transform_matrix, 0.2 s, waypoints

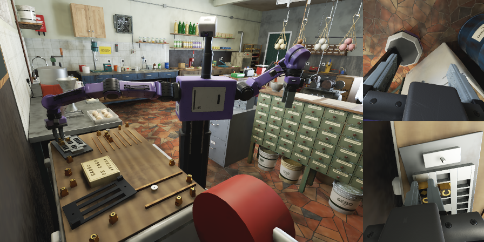R 76 -847 60, -1 0 -100, -58 81 0, 17. L 400 290 338, 1 0 -100, 87 -50 1, 94. Base. Camera 1165 -367 562, -92 19 -36, 19 98 3
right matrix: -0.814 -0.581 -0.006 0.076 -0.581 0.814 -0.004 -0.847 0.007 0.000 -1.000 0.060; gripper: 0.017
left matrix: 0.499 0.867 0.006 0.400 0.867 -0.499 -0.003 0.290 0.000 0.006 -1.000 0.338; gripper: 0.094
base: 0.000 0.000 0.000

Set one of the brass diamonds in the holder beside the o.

right matrix: -0.814 -0.580 -0.005 0.076 -0.580 0.815 -0.005 -0.847 0.007 -0.001 -1.000 0.056; gripper: 0.032
